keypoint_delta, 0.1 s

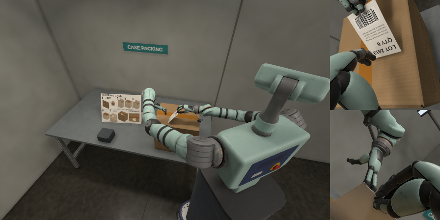R 99 742 864, -71 67 21, -66 -74 14, 0, tips 13 36 104, 18 46 105, 3 46 105. L -61 770 857, -24 97 -10, -89 -26 -39, 81, tips 13 31 89, 18 -110 90, 4 -111 90. Base. Camera 1157, 0 64 77, 100 0 0

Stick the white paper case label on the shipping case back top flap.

R513521494501499505501499505t500506498i500495498m500497498 L508506497t499500500i500500500m500500500 B500500500
